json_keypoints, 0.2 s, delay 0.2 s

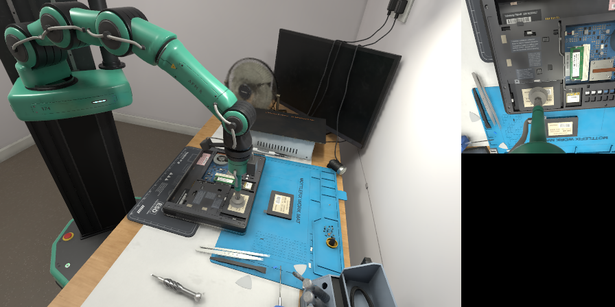R 513 394 23, 4 2 -100, -72 70 -2, 40. Camera 932 135 548, -72 39 -57, 46 89 3
{"arm": {"points": [508.1, 391.7, 143.2, 534.6, 373.0, 23.9, 491.6, 414.8, 22.8]}}

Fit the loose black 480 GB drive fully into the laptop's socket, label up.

{"arm": {"points": [506.4, 393.1, 166.8, 533.2, 374.7, 47.5, 490.1, 416.5, 46.5]}}
